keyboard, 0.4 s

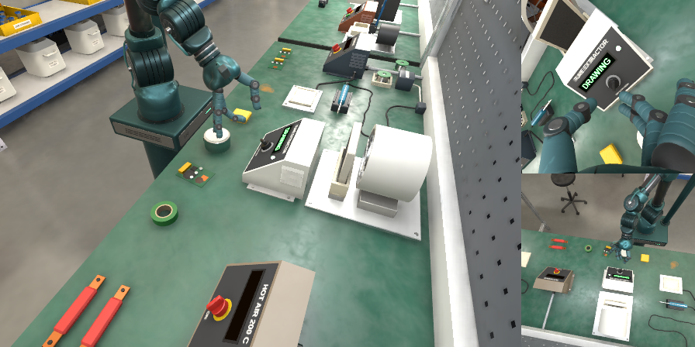R -18 426 647, 59 78 -22, -77 46 -44, 32, tips 0 -26 145, 35 95 135, 12 24 146, -12 24 147, -35 95 135. Camera 593, 3 71 70, 100 -4 0

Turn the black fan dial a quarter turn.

> a4 r13 w2 z9 thumb 0 1 0 index 0 3 -3 middle 0 1 0 little 0 0 1
